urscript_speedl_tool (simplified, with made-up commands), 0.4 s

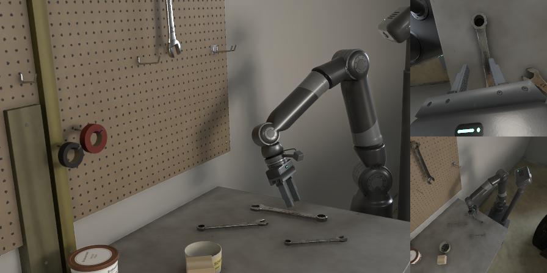R 246 578 1464, 34 92 -20, -51 0 -86, 47. Camera 619, -1 24 97, 100 5 0

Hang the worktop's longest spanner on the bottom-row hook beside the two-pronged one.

speedl(in_tool([-0.012, 0.053, -0.004, 0.01, 0.00, -0.02]), a=5)
rq_move(146)
